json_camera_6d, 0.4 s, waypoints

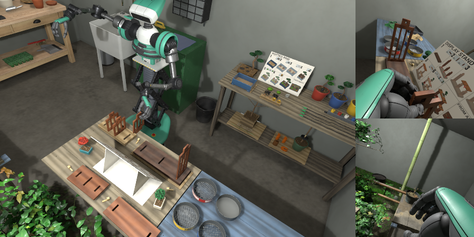R -805 -573 1578, -10 97 22, -56 13 -82, 29, tips 15 25 124, 21 69 125, 4 69 126, -12 70 122, -28 71 110. L -253 -19 1510, -53 84 -10, -80 -46 38, 4, tips 16 -40 125, 21 -59 123, 4 -59 126, -12 -69 122, -28 -72 109. Base. Camera 2112, 9 -72 -69
{"right": {"position": [-0.805, -0.573, 1.578], "rotation": [0.822, 0.200, -0.534, -0.562, 0.125, -0.818], "gripper": 0.029, "thumb": [0.015, 0.025, 0.124], "index": [0.021, 0.069, 0.125], "middle": [0.004, 0.069, 0.126], "ring": [-0.012, 0.070, 0.122], "little": [-0.028, 0.071, 0.110]}, "left": {"position": [-0.253, -0.019, 1.510], "rotation": [-0.273, -0.284, -0.919, -0.803, -0.458, 0.380], "gripper": 0.004, "thumb": [0.016, -0.040, 0.125], "index": [0.021, -0.059, 0.123], "middle": [0.004, -0.059, 0.126], "ring": [-0.012, -0.069, 0.122], "little": [-0.028, -0.072, 0.109]}, "base": [0.000, 0.000, 0.000]}

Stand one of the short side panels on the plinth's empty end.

{"right": {"position": [-0.805, -0.573, 1.578], "rotation": [0.821, 0.200, -0.534, -0.562, 0.126, -0.817], "gripper": 0.029, "thumb": [0.015, 0.025, 0.124], "index": [0.021, 0.070, 0.125], "middle": [0.004, 0.070, 0.126], "ring": [-0.012, 0.070, 0.122], "little": [-0.028, 0.071, 0.110]}, "left": {"position": [-0.219, 0.067, 1.474], "rotation": [-0.269, -0.281, -0.921, -0.808, -0.454, 0.375], "gripper": 0.000, "thumb": [0.017, -0.064, 0.115], "index": [0.021, -0.048, 0.118], "middle": [0.005, -0.049, 0.122], "ring": [-0.012, -0.069, 0.122], "little": [-0.028, -0.072, 0.109]}, "base": [0.000, 0.000, 0.000]}
